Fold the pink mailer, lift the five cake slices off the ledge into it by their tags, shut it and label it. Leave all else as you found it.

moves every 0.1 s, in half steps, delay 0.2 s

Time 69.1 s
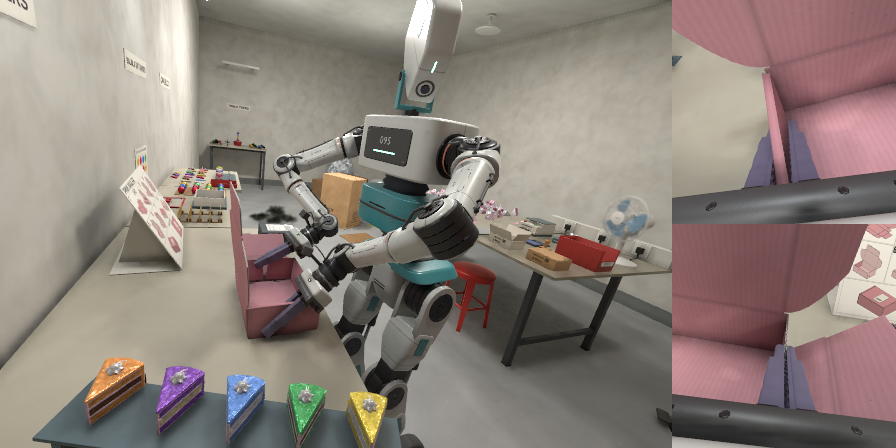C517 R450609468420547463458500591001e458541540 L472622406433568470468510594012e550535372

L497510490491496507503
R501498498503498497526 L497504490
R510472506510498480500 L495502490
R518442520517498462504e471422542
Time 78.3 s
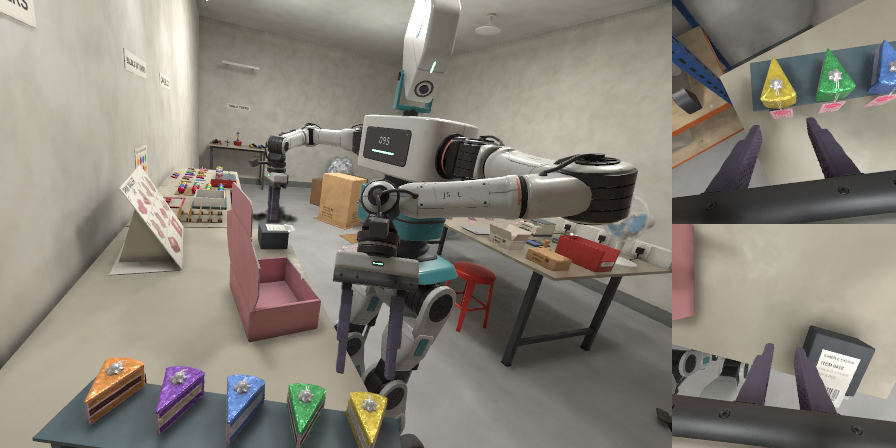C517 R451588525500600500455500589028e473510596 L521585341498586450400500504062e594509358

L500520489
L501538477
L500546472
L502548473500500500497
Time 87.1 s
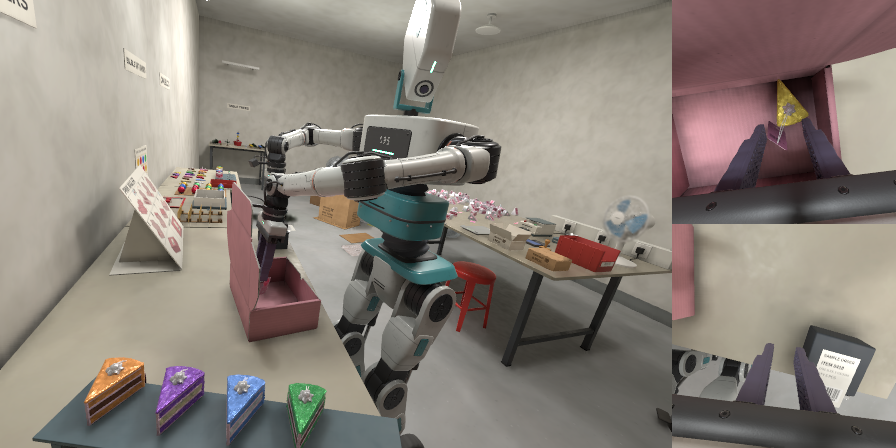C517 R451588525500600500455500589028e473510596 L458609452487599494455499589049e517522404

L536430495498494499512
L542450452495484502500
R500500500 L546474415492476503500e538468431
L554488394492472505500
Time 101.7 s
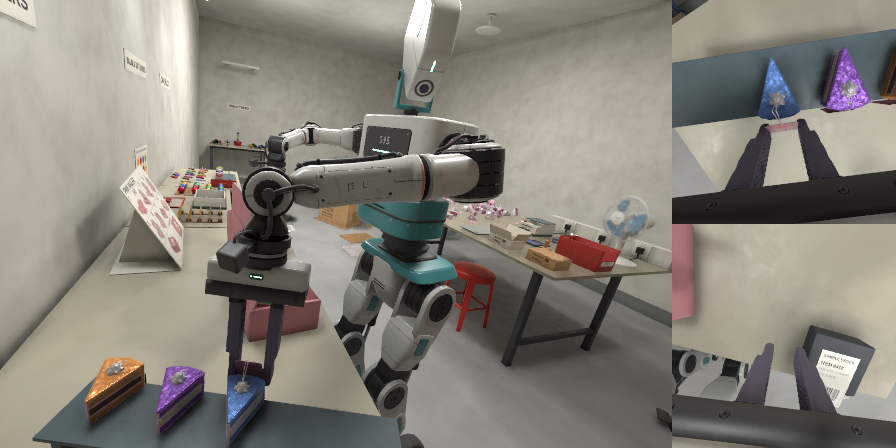C517 R451588525500600500455500589028e473509596 L480587338499600490400499504036e552508366

L498452478
L502450501498502499500
L508466540497514501500
L516486575497526501500
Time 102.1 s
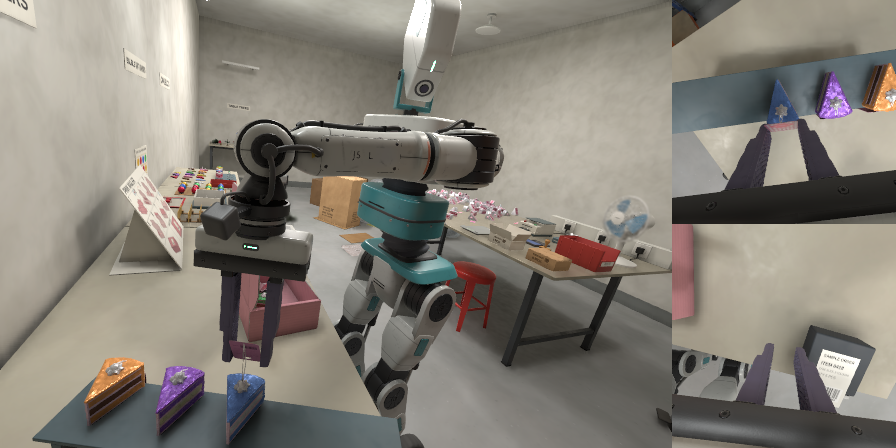C517 R451588525500600500455500589028e473509596 L480575332500600494400500504036e549504367

L532496594499530502500e568488473
L549494599500532500500e571486476
L561496603500534500500e572488481
L561496608500536500500e566498485
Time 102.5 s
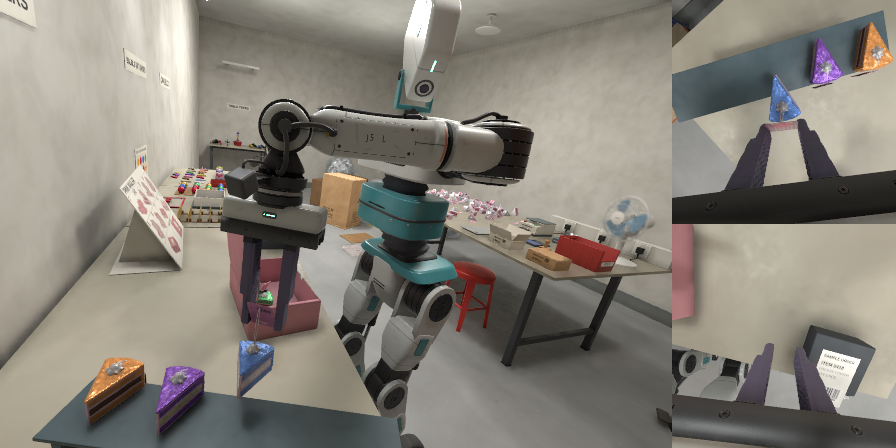C517 R451588525500600500455500589028e473509596 L484570346497600492402499520036e560501363

L560496609500536500500e556500490
L558496611500536500500e543498493
L541504608500536500500e516500498
L519510606500538500500e487500501
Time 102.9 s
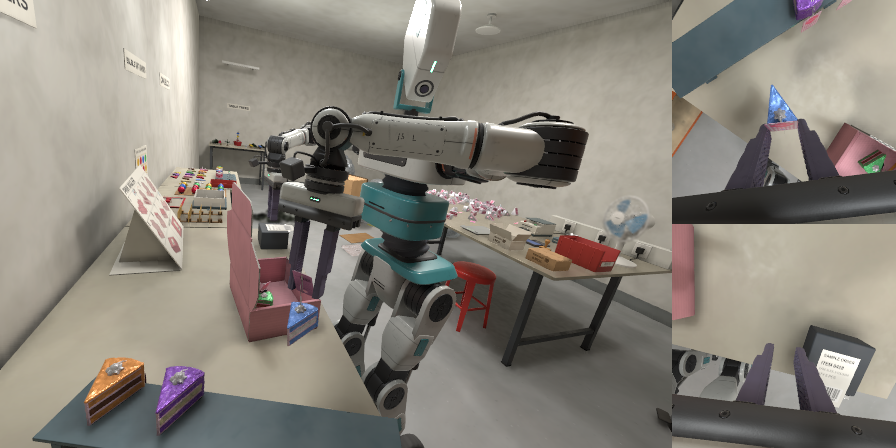C517 R451588525500600500455500589028e473509596 L497568369494599491411499546036e575499359

L487522604500540500500e450500508
L459530600500542500500e421502516
L441536597497544501500e404506525
L432540596497542501500
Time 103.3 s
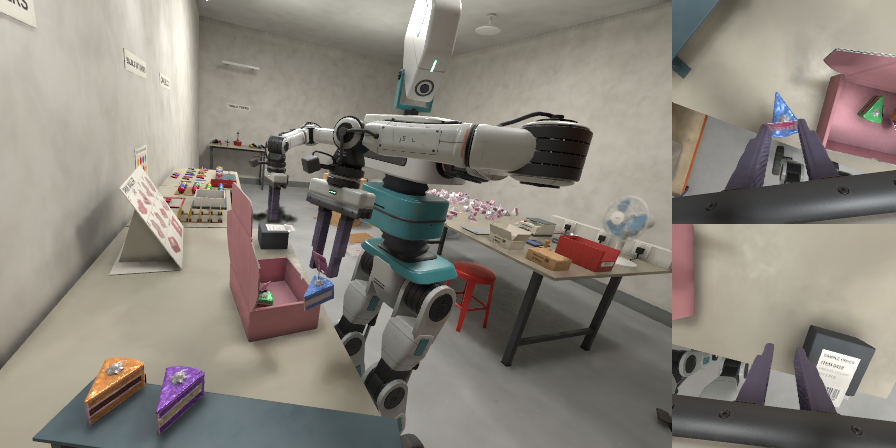C517 R451588525500600500455500589028e473509596 L501570392491599492428499569036e572499360

L437536585499532502500
L447528570501518503500
L456522558501508503500
L461520549
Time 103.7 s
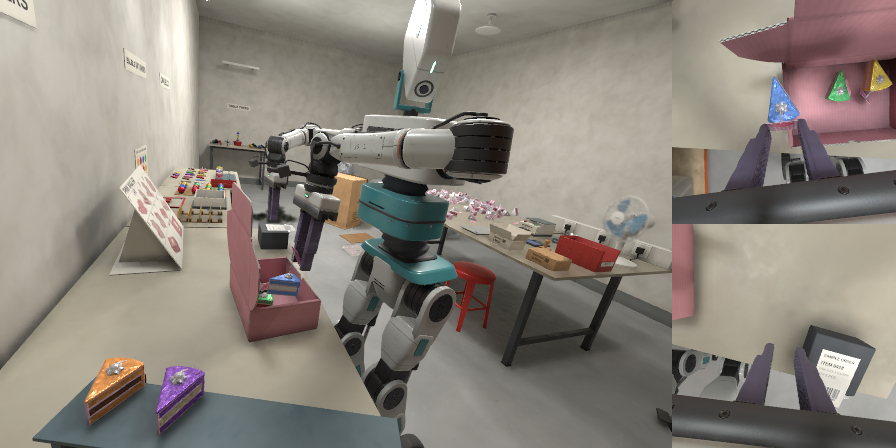C517 R451588525500600500455500589028e473509596 L488578413489599493451501587036e550502367

L474514533
hold
L500500500
L503500499502500501500
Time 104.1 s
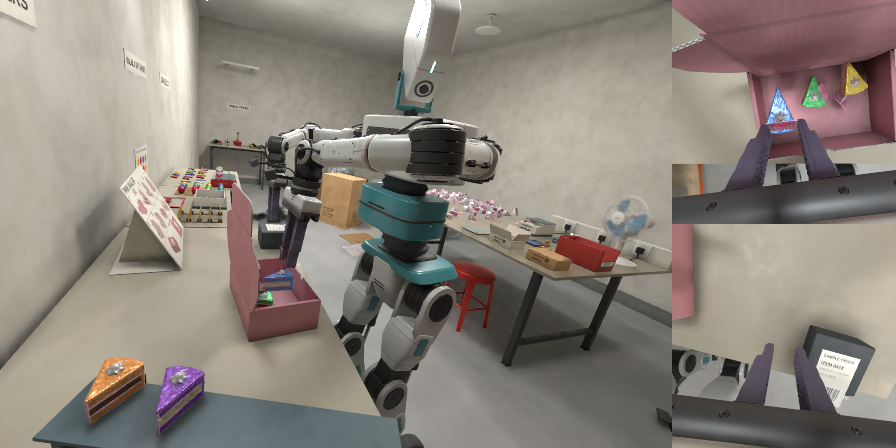C517 R451588525500600500455500589028e473509596 L480583423488599494455500589036e539505374

L500500500
hold
hold
L488534493e491510507
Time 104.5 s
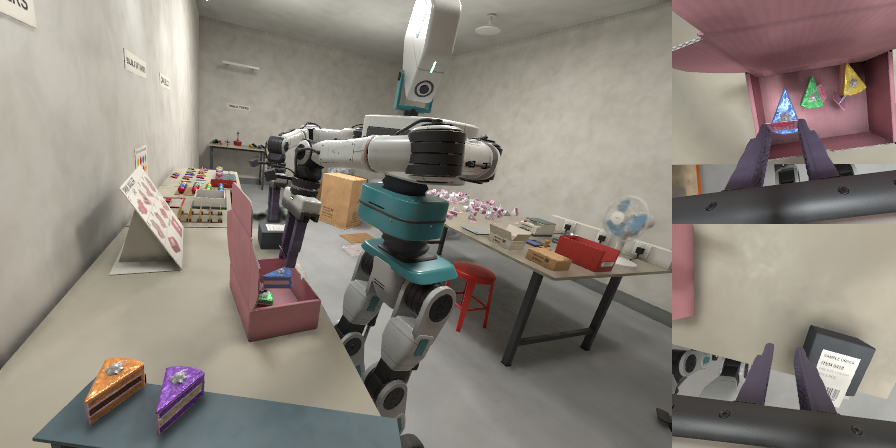C517 R451588525500600500455500589028e473509596 L480583423487599494454499589036e540505373

L477568487
L477576487
L482570491
L489564496
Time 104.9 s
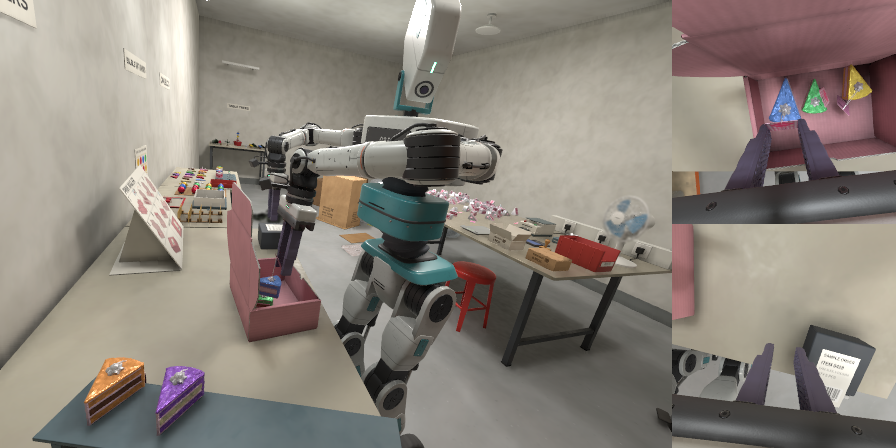C517 R451588525500600500455500589028e473510596 L477590422488599494454499589036e538508374

L496556500
L495546507
L491538512e485514516
L492520510e486506514
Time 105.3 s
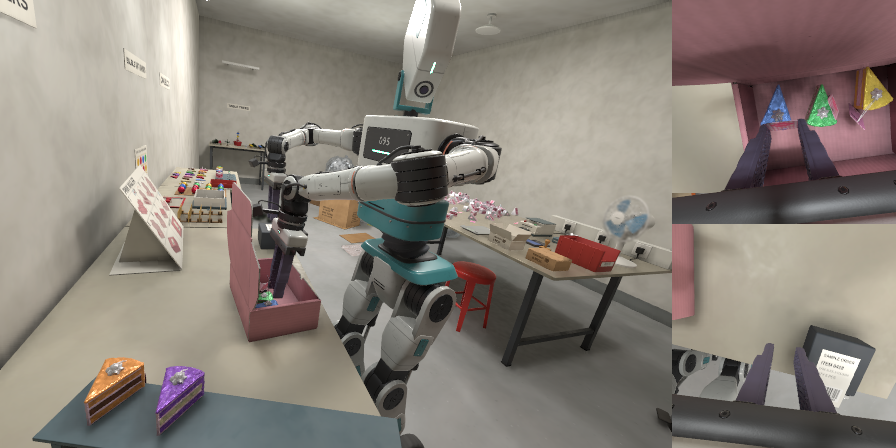C517 R451588525500600500455500589028e473510596 L474604421488599495454499589036e536516377

L499506504
hold
hold
hold
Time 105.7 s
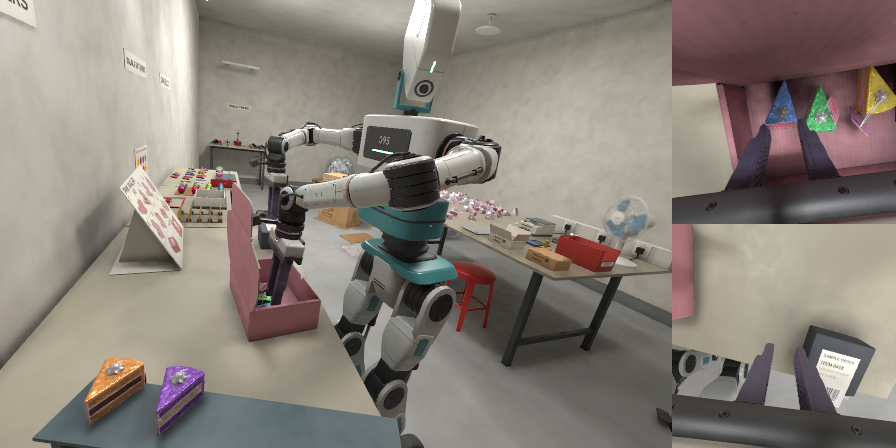C517 R451588525500600500455500589028e473509596 L473610423488599494454499589036e534518379

hold
hold
hold
hold
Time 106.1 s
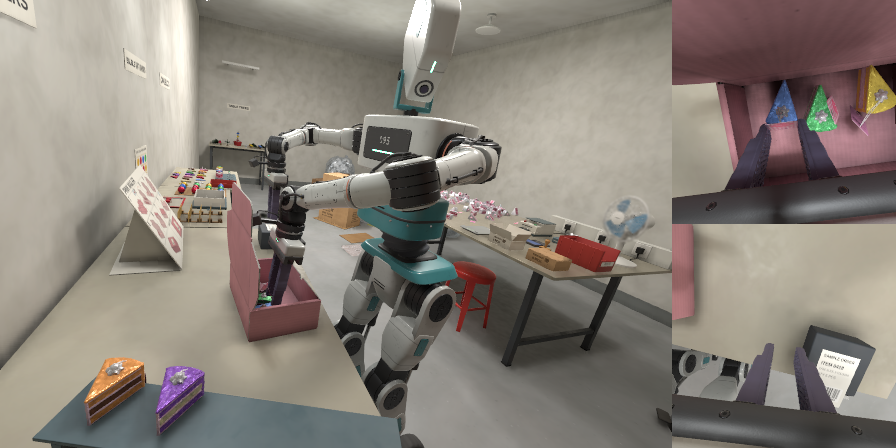C517 R451588525500600500455500589028e473509596 L473610423487599495454499589036e535518379

hold
L500500500500500500513
hold
hold
hold
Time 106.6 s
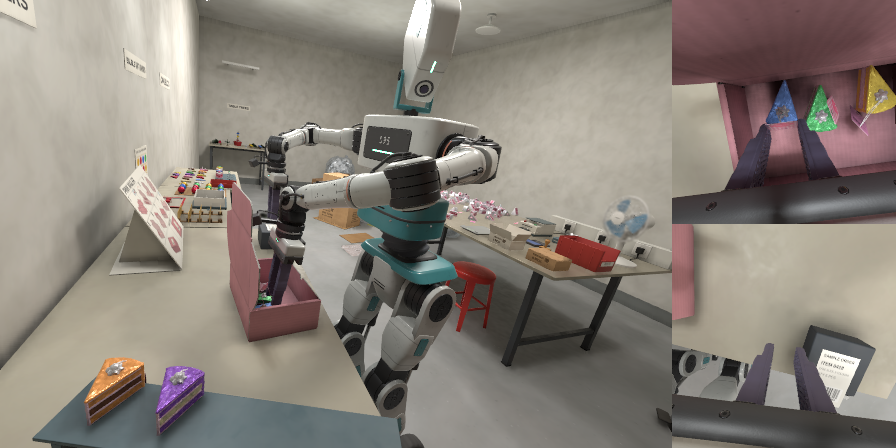C517 R451588525500600500455500589028e473509596 L473609423487599495454499589036e535518379

hold
hold
L502496501500500500509
L514470508
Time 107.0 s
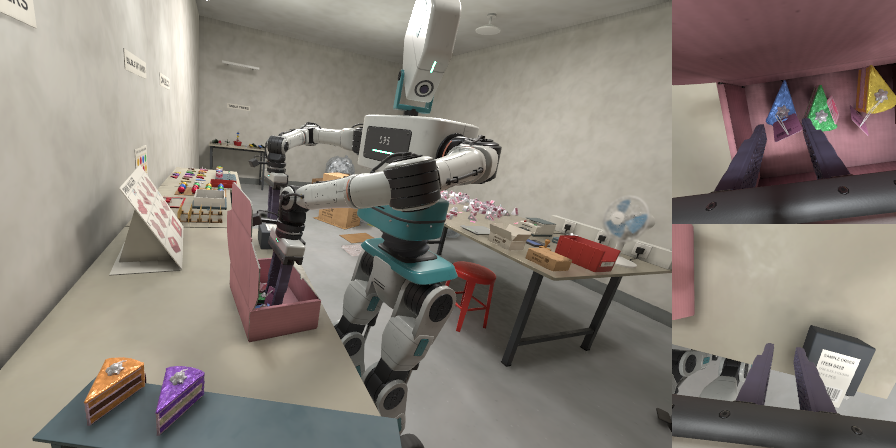C517 R451588525500600500455500589028e473509596 L473609423487599495454499589049e535518379

L531440514500500500503
L547442523
L561460530
L573480539e510484491
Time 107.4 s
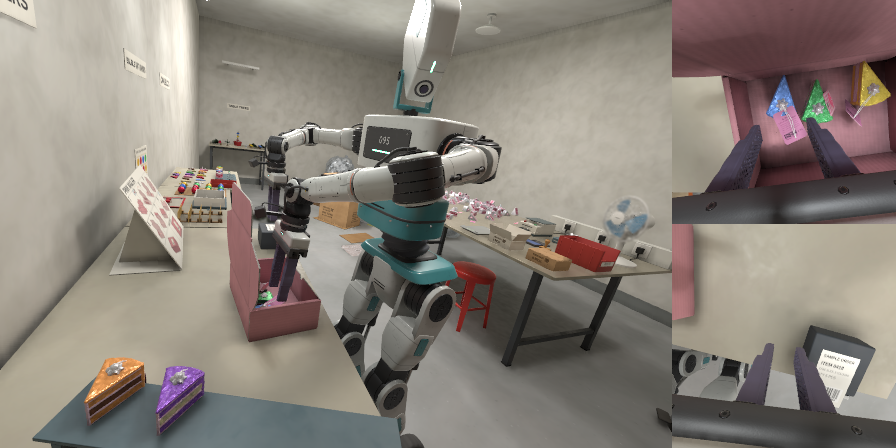C517 R451588525500600500455500589028e473509596 L477603424487599494454499589061e536515377

L576492542
L551500529
L520502510
hold
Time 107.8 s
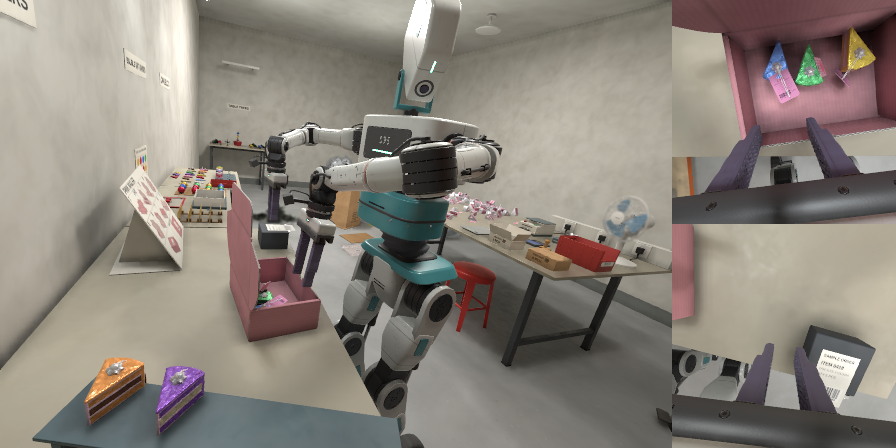C517 R451588525500600500455500589028e473509596 L492597432487599494454499589061e539512374

hold
hold
B508500495
B523500485
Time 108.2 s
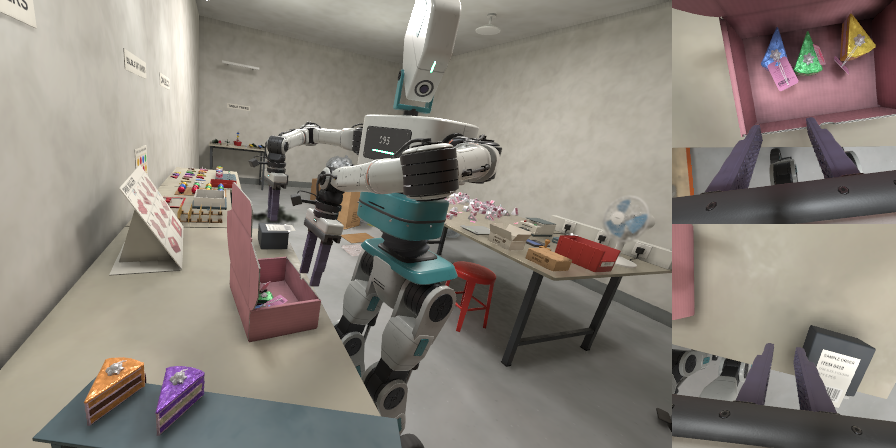C517 R451588525500600500455500589028e473509596 L494597433487599494454499589061e539512374

B538499475
R496504500 B545499471
L497500501 B543499473
B531499481
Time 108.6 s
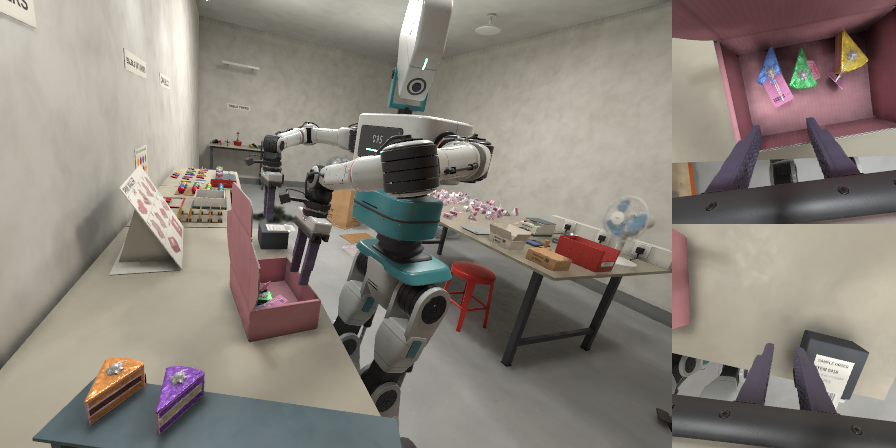C517 R445588525500600500459500591028e469509596 L484597432487599495458499591061e526512371

R503498499 B514500491
hold
hold
hold
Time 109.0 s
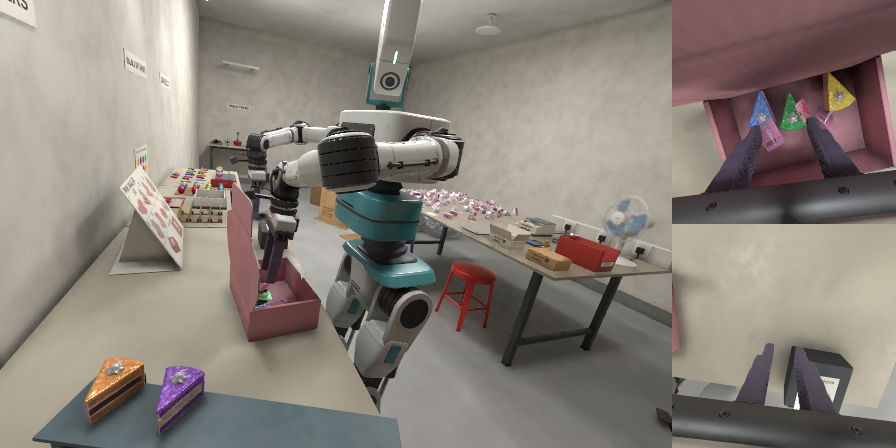C517 R434588526501600500464500593028e463509595 L467597431487599496464499593061e506512368

L498502499
hold
hold
L530498450495484502500
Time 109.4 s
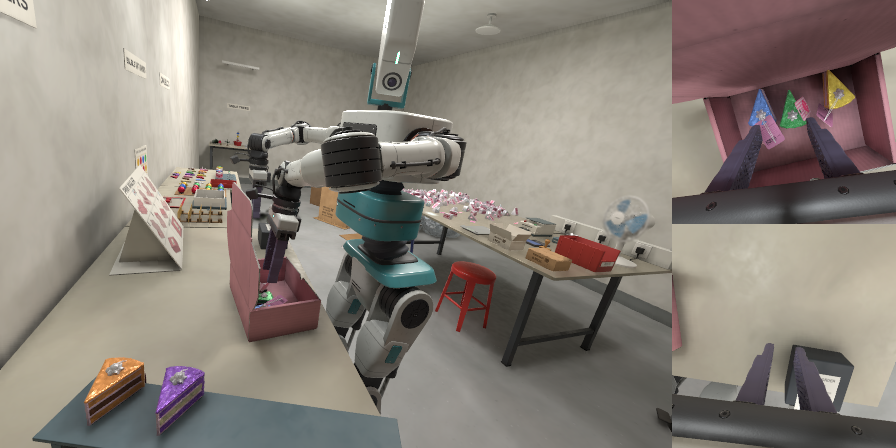C517 R435588526500600500464500593028e464509595 L468597431487599496464499593061e507512368

L559494398491466507500
L569492379488460508500e595488434
L565492377486458508500e596488445
L559492377486456508500e605490451
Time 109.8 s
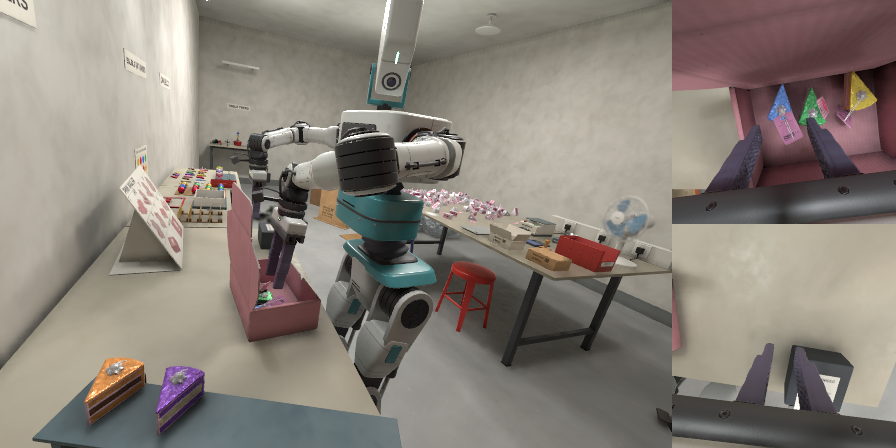C517 R435588526500600500464500593028e464509595 L475597420485598491452501588061e516511361

L556494374486456508500e610492459
L556494374486456508500e613494469
L558492374486456508500e615498480
L555492376486458508500e614496489
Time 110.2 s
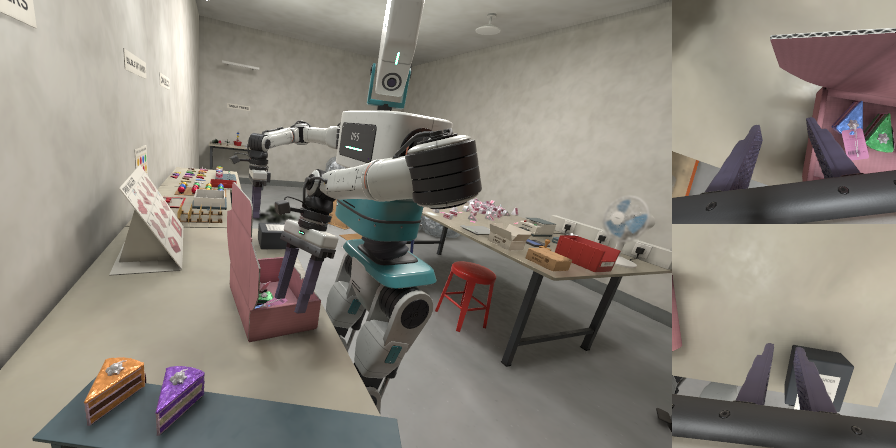C517 R435588526500600500464500593028e464509595 L488595393484596477426504568061e539509349

L551492376486458508500
L527492388486460508500
L496494406487462506500
L451494427490472505500
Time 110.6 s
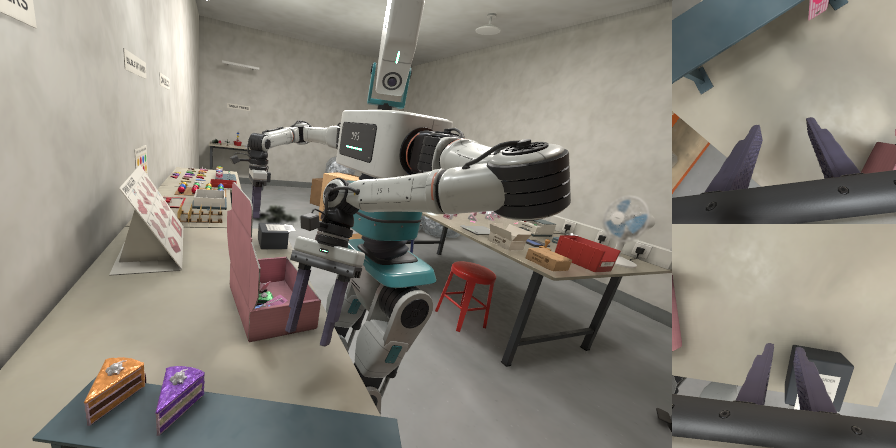C517 R435588526500600500464500593028e464509595 L500593365488592463408504540061e565508347

L413496447492480503500e413496498
L387496460494482504500e386494505
L376494466494484504500e378494515
L372494469494486504500
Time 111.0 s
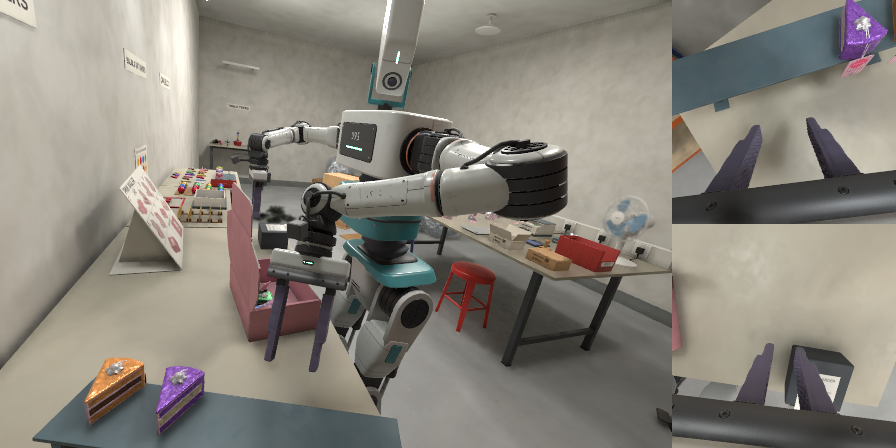C517 R435588526500600500464500593028e464509595 L491592348494589455402502518061e558508346

L381496471494486504500
L425498484
L474500496499498502500
L500500500
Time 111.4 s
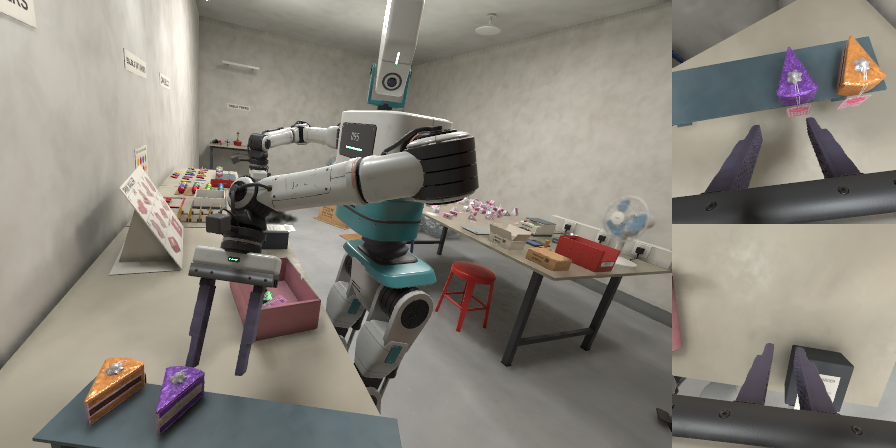C517 R435588526500600500464500593028e464509595 L464591341498587450400501505061e532508352

hold
hold
hold
L500518489
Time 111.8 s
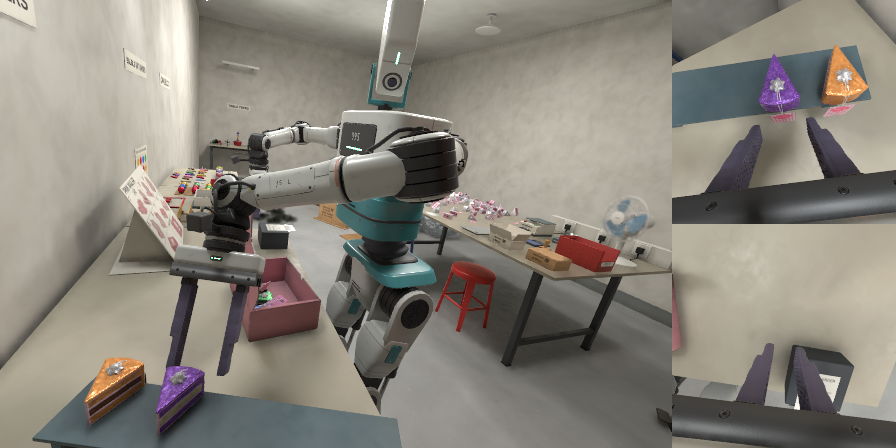C517 R435588526500600500464500593028e464509595 L461591341498587450400500504061e530509353

L500538478
L499546474
L499542476500500500474e497514503
L499524487e492504503
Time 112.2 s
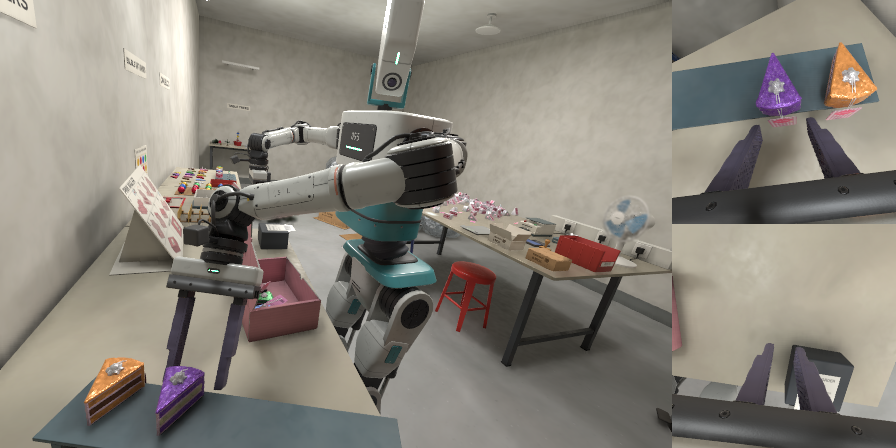C517 R435588526500600500464500593028e464509595 L461597338498587450400500504061e530511353

hold
L500500500
hold
hold
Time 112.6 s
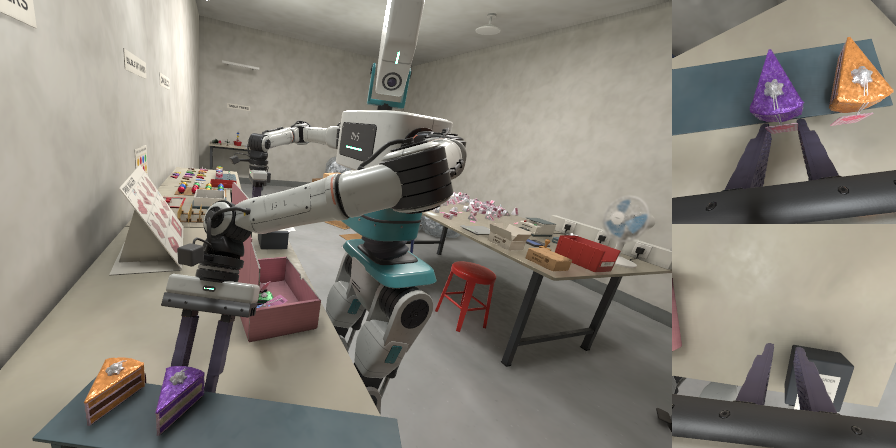C517 R435588526500600500464500593028e464509595 L460601335498587450400500504036e529513353

hold
hold
L501498503504500500500
L502490511526500499500
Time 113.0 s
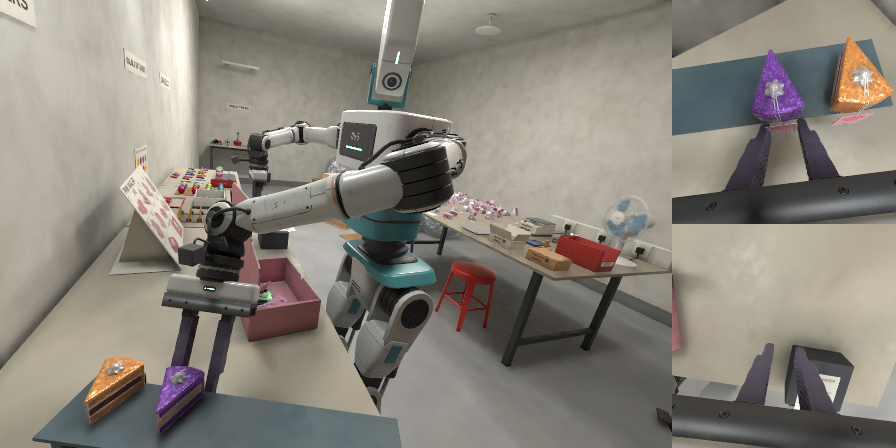C517 R435588526500600500464500593028e464509595 L460601335498587450400500504036e529513353

L500476522548500497500
L500448522556500498500
L499424514552500499500
L499414497532500500500
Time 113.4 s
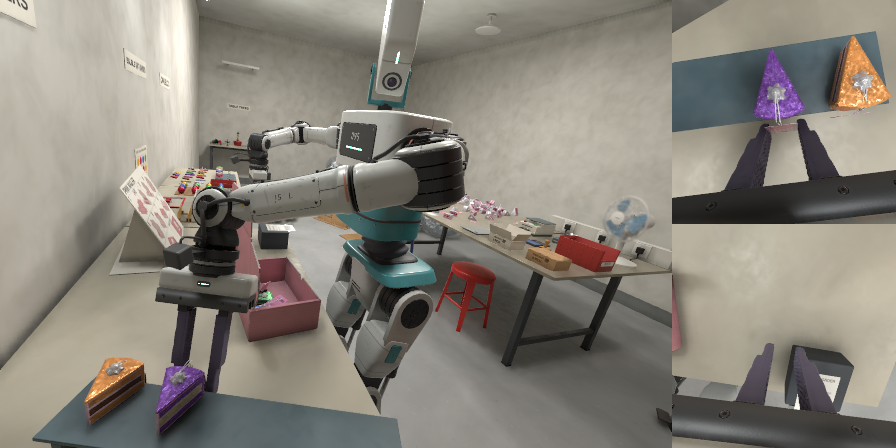C517 R435588526500600500464500593028e464509595 L461597338499596472400501504036e532511352

L498420482513502499500
L499436470504500500500
L500450468e495476502
L506452485
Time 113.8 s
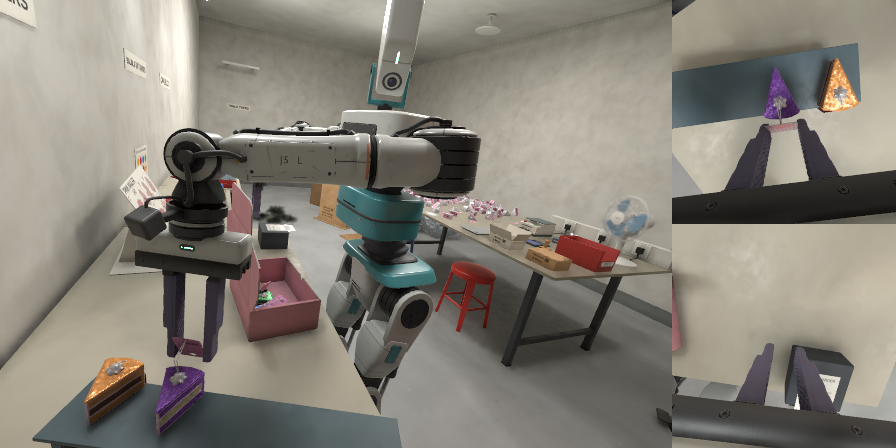C517 R435588526500600500464500593028e464509595 L460579337499600493400500505036e535506351

L515450510498502499500
L549462539498510499500
L584476561500516500500
L605486571500520500500
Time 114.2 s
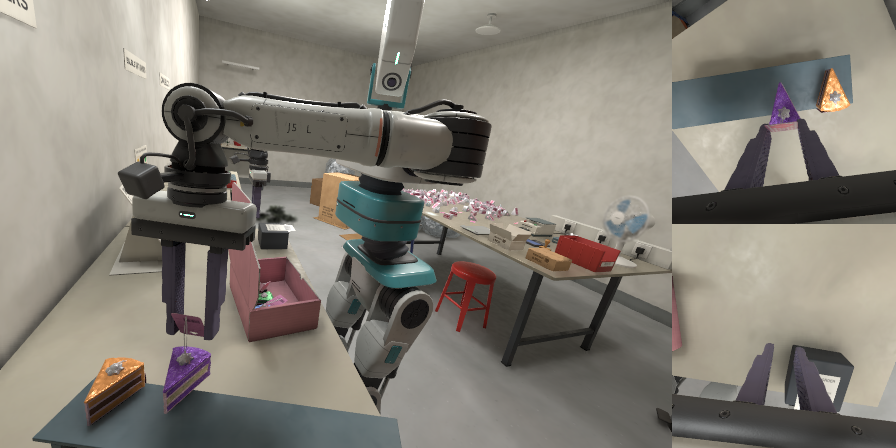C517 R435588526500600500464500593028e464509595 L463569336499600493400500506036e537502350

L610488575500520500500
L609488577501520498500
L607490578501520496500
L593494579501520496500
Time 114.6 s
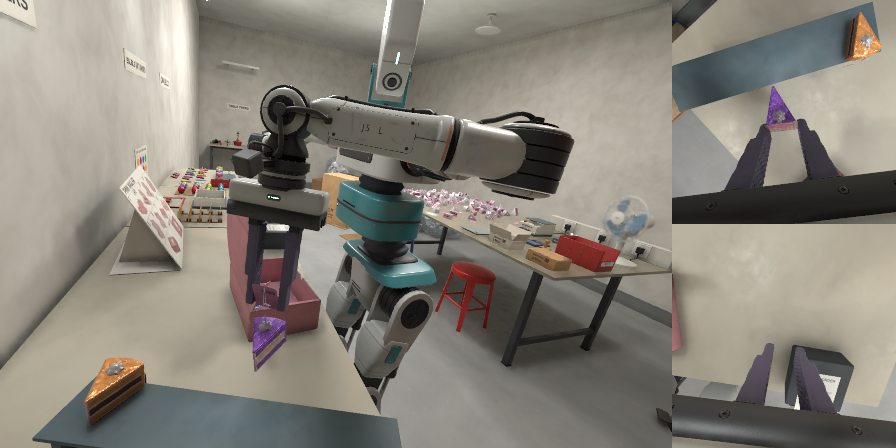C517 R435588526500600500464500593028e464509595 L486565351497600492402499520036e559502347

L574498585503520499500
L536508596503522499500e509494504
L502518604501524498500
L472526611501526498500
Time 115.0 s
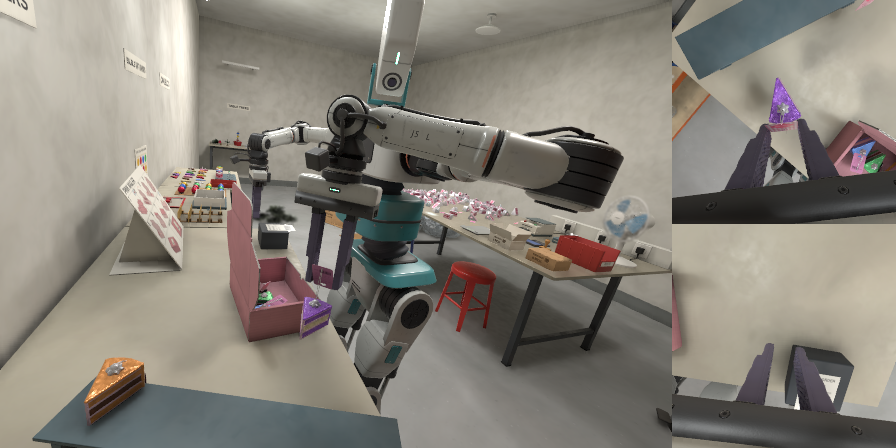C517 R435588526500600500464500593028e464509595 L504564369496600492406499535036e576505348

L452532617503526499500
L443534617503526499500
L443534617503524499500e349494523
L443532619502524501500e352498537
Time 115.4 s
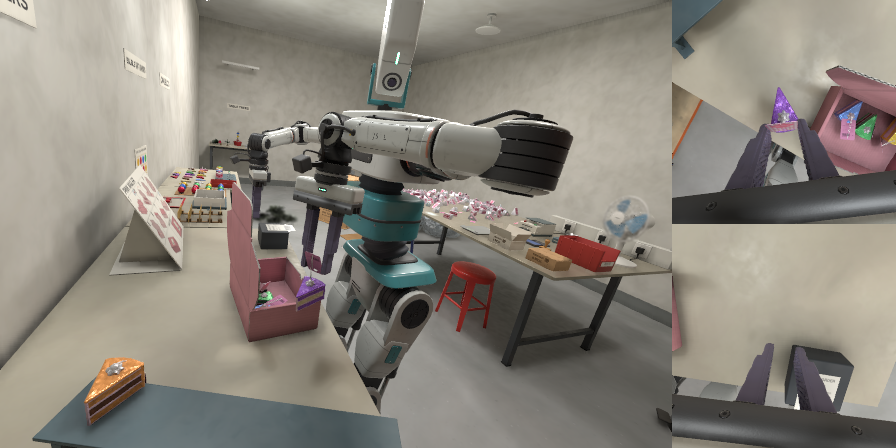C517 R435588526500600500464500593028e464509595 L497570393496600493415500553036e558502347

L445530620501526503500e356504555
L450528622502530501500e366508568
L458524625502534501500e380508577
L463520627502538501500
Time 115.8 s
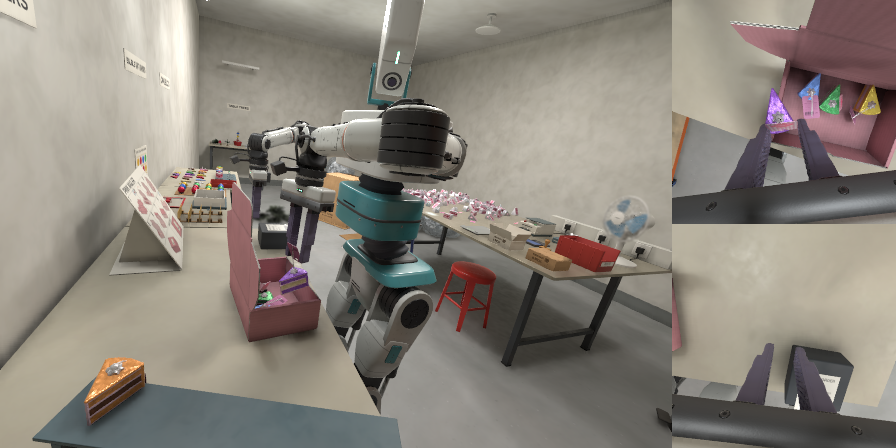C517 R435588526500600500464500593028e463509595 L485577419495600493427501568036e525501355

L468514627501540503500
L475512615501530503500
L479510597502520501500
L482508583
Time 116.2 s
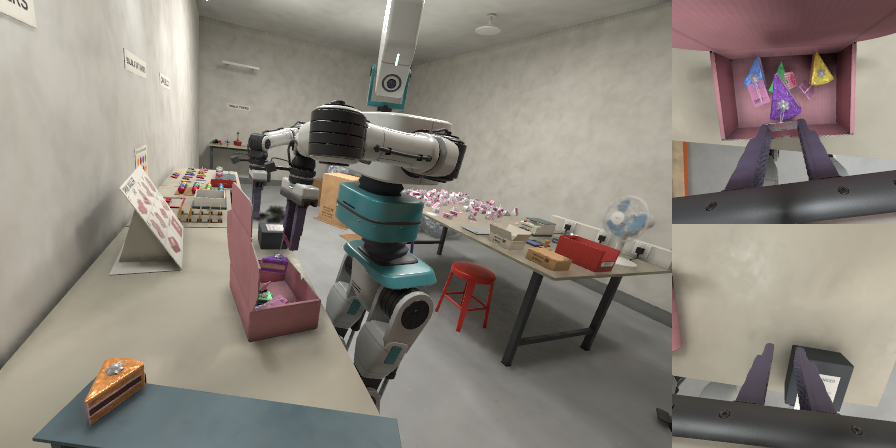C517 R435588526500600500464500593028e464510595 L478580447493600495449501586036e500503375

L485508567
L491504539
hold
L500500500
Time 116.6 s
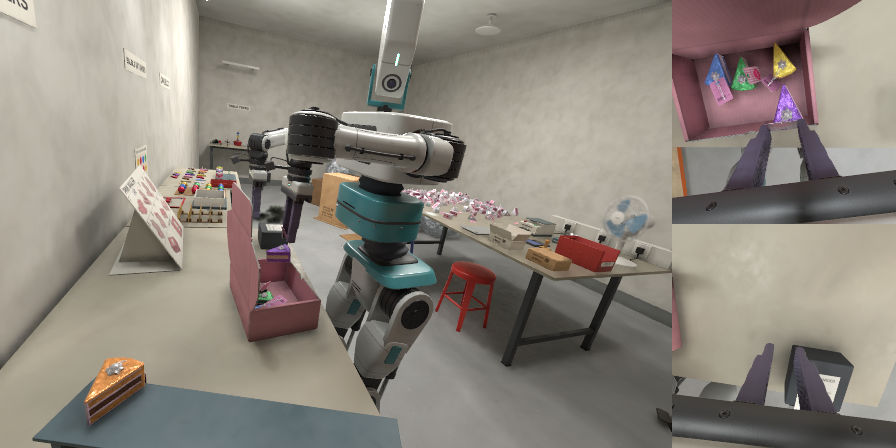C517 R435588526500600500464500593028e464510595 L474582463493600495454501589036e490506391

hold
hold
hold
hold
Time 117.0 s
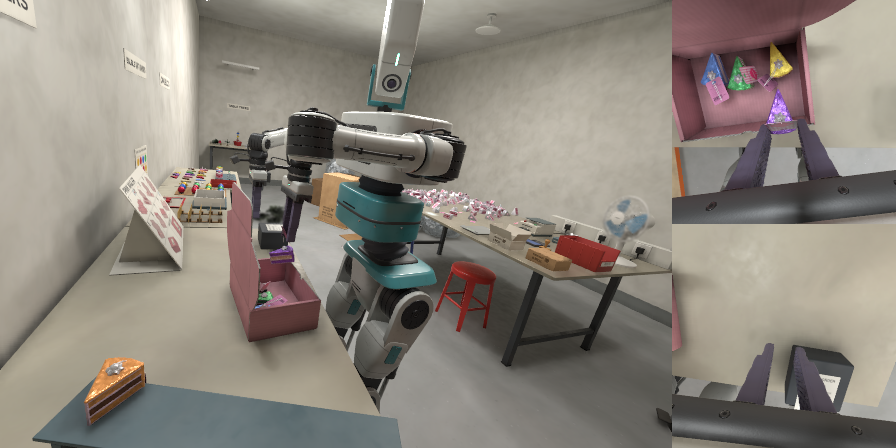C517 R435588526500600500464500593028e464510595 L474582464493600496454500589036e489506393

hold
hold
hold
hold
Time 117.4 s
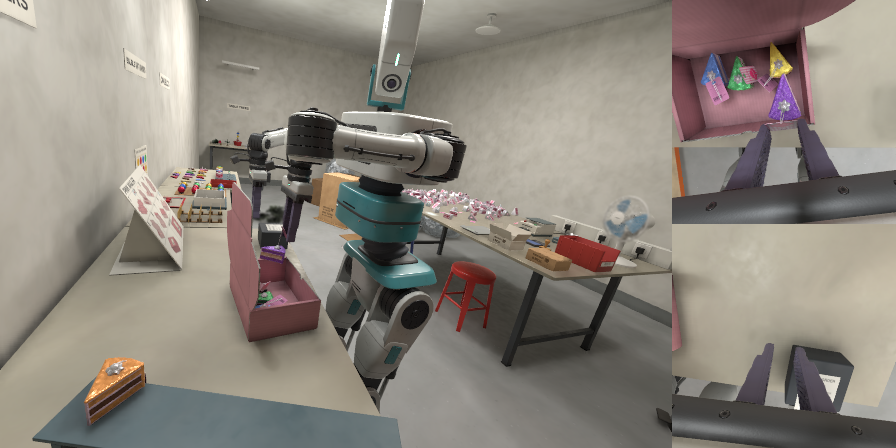C517 R435588526500600500464500593028e464510595 L474582464493600496454500589036e489506392

hold
hold
hold
hold
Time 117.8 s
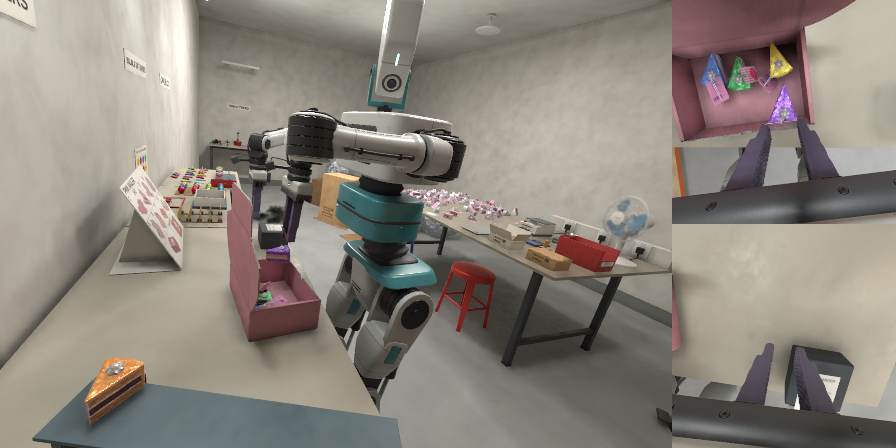C517 R435588526500600500464500593028e464510595 L474582464493600496454500589036e489506392

hold
hold
hold
hold
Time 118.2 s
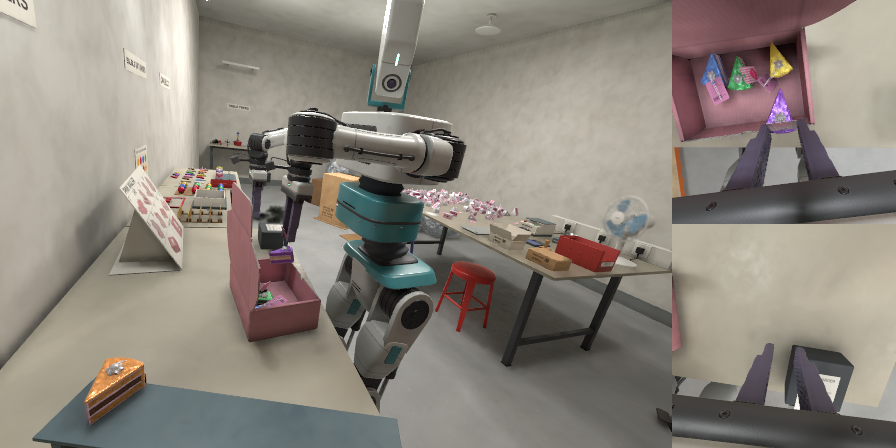C517 R435588526500600500464500593028e464510595 L474582464493600496454500589036e489506392

L500534500e497510503
L500568500
L498578499
L500572500
